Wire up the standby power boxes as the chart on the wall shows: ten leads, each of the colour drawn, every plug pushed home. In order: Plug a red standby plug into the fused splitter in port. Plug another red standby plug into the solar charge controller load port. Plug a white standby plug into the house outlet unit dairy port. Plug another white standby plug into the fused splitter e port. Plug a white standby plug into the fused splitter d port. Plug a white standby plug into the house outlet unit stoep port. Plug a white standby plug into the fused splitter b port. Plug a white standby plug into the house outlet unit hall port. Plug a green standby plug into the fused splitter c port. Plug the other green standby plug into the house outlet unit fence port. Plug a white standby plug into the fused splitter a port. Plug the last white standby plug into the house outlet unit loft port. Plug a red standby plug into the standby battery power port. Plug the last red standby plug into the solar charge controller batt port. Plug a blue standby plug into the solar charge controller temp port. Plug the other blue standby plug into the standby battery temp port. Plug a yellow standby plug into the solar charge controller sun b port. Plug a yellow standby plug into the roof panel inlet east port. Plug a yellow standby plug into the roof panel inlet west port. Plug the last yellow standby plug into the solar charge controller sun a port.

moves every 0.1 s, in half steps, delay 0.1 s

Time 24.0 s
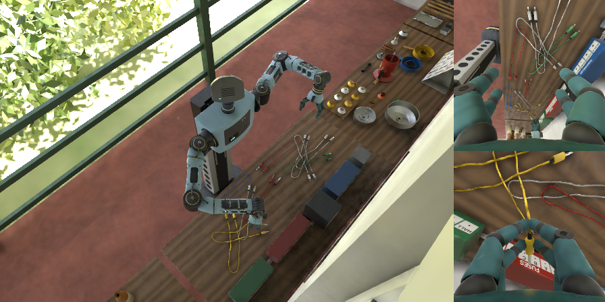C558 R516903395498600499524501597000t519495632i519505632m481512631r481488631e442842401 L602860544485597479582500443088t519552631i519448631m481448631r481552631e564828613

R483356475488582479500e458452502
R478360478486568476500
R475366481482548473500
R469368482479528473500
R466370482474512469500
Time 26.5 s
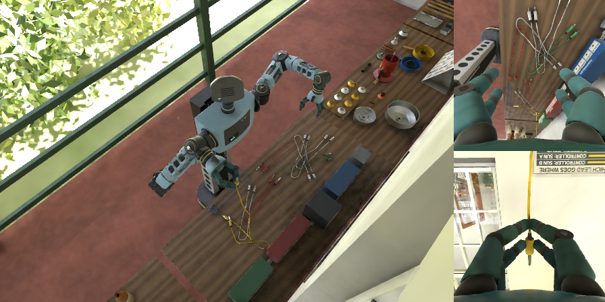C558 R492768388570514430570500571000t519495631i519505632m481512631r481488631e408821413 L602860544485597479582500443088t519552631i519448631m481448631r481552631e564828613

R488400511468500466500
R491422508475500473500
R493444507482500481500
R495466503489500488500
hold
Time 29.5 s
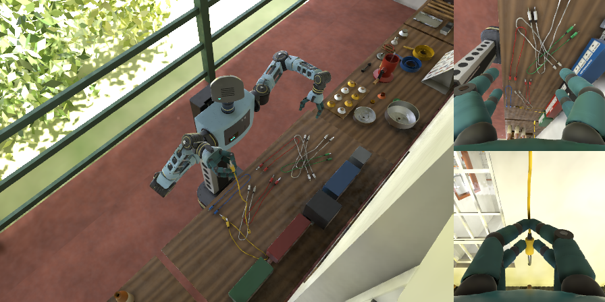C558 R491749389570485430571500571000t519495631i519505632m481512631r481488631e410820412 L602860544485597479582500443088t519552631i519448631m481448631r481552631e564828613

hold
hold
hold
hold
hold
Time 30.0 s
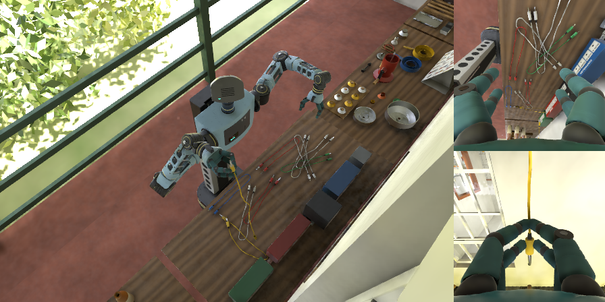C558 R491749389570485430571500571000t519495631i519505632m481512631r481488631e410820412 L602860544485597479582500443088t519552631i519448631m481448631r481552631e564828613

hold
hold
hold
hold
hold
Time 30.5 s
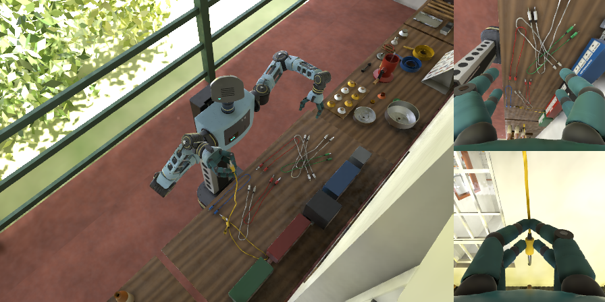C558 R491749389570485430571500571000t519495631i519505632m481512631r481488631e410820412 L602860544485597479582500443088t519552631i519448631m481448631r481552631e564828613

hold
hold
hold
hold
hold
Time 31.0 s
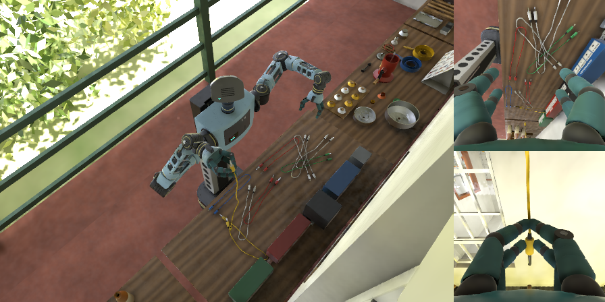C558 R491749389570485430571500571000t519495631i519505632m481512631r481488631e410820412 L602860544485597479582500443088t519552631i519448631m481448631r481552631e564828613

hold
hold
hold
hold
hold
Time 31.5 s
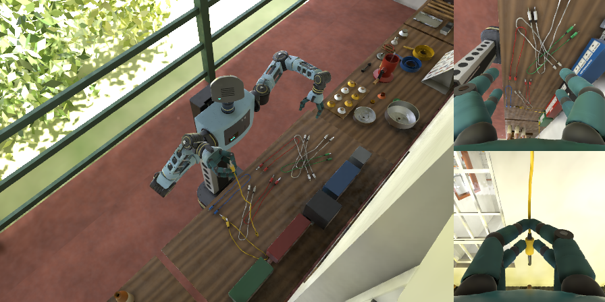C558 R491749389570485430571500571000t519495631i519505632m481512631r481488631e410820412 L602860544485597479582500443088t519552631i519448631m481448631r481552631e564828613

hold
hold
hold
hold
hold
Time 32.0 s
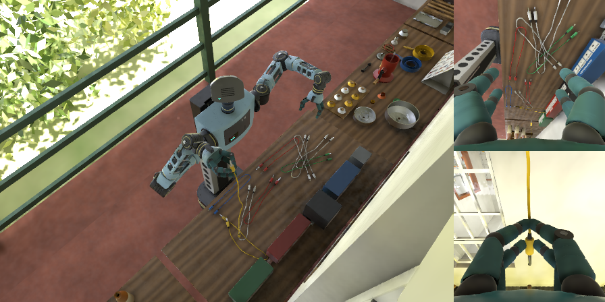C558 R491749389570485430571500571000t519495631i519505632m481512631r481488631e410820412 L602860544485597479582500443088t519552631i519448631m481448631r481552631e564828613

hold
hold
hold
hold
hold
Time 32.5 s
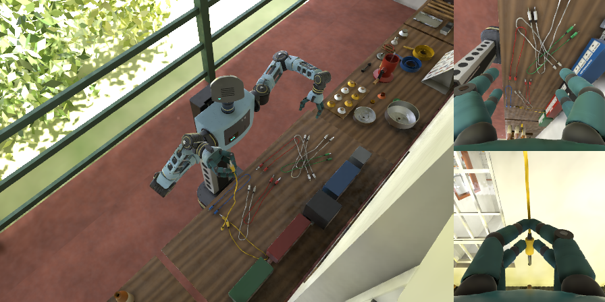C558 R491749389570485430571500571000t519495631i519505632m481512631r481488631e410820412 L602860544485597479582500443088t519552631i519448631m481448631r481552631e564828613

hold
hold
hold
hold
hold
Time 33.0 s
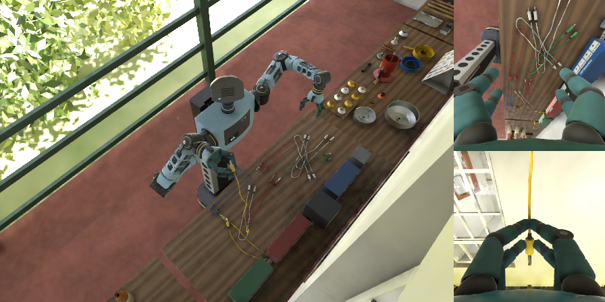C558 R491749389570485430571500571000t519495631i519505632m481512631r481488631e410820412 L602860544485597479582500443088t519552631i519448631m481448631r481552631e564828613

hold
hold
hold
hold
hold
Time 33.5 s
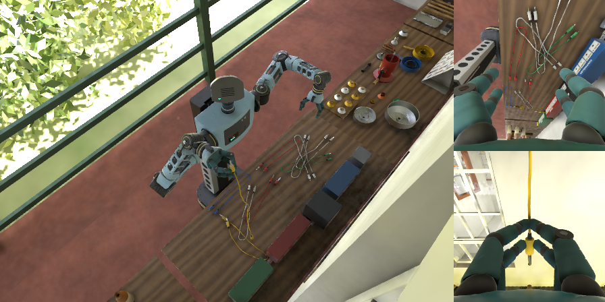C558 R491749389570485430571500571000t519495631i519505632m481512631r481488631e410820412 L602860544485597479582500443088t519552631i519448631m481448631r481552631e564828613

hold
hold
hold
hold
hold
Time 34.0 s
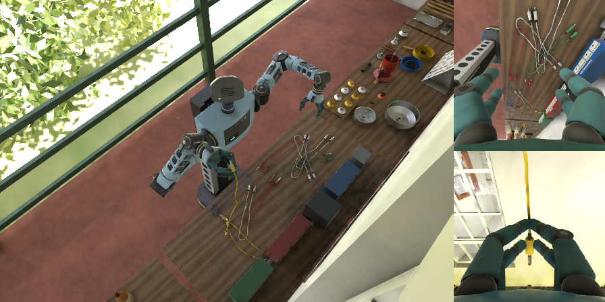C558 R491749389570485430571500571000t519495631i519505632m481512631r481488631e410820412 L602860544485597479582500443088t519552631i519448631m481448631r481552631e564828613

hold
hold
hold
hold
hold
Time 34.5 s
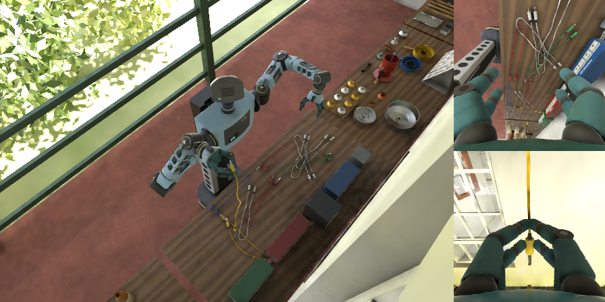C558 R491749389570485430571500571000t519495631i519505632m481512631r481488631e410820412 L602860544485597479582500443088t519552631i519448631m481448631r481552631e564828613

hold
hold
hold
hold
hold
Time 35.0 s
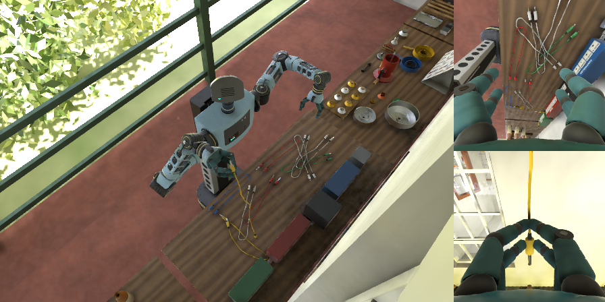C558 R491749389570485430571500571000t519495631i519505632m481512631r481488631e410820412 L602860544485597479582500443088t519552631i519448631m481448631r481552631e564828613

hold
hold
hold
hold
hold
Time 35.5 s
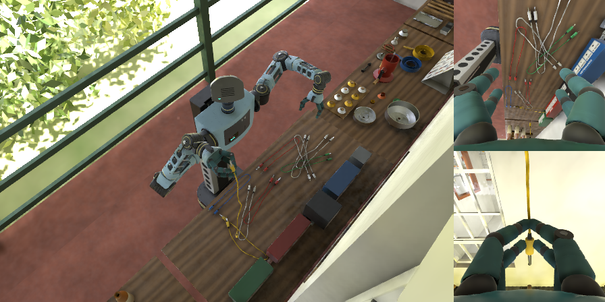C558 R491749389570485430571500571000t519495631i519505632m481512631r481488631e410820412 L602860544485597479582500443088t519552631i519448631m481448631r481552631e564828613

hold
hold
hold
hold
hold
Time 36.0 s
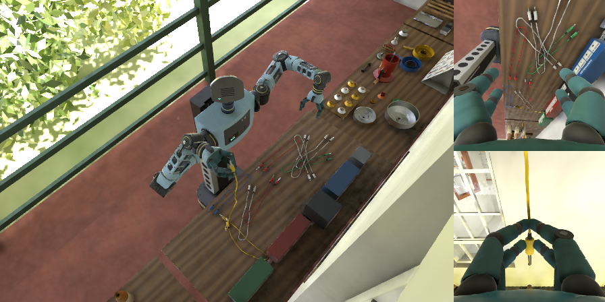C558 R491749389570485430571500571000t519495631i519505632m481512631r481488631e410820412 L602860544485597479582500443088t519552631i519448631m481448631r481552631e564828613

hold
hold
hold
hold
hold
